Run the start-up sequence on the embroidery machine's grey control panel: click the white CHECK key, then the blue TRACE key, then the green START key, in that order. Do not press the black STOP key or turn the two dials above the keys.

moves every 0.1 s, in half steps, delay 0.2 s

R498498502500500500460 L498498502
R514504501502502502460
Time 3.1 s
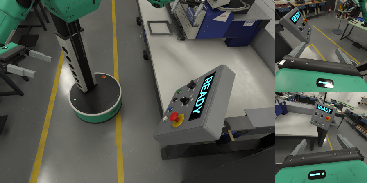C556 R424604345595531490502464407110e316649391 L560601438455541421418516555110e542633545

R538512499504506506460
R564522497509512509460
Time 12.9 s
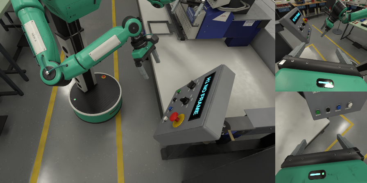C556 R524637378548583473451500413110e420631361 L560601439455541421418516555110e542633545

done
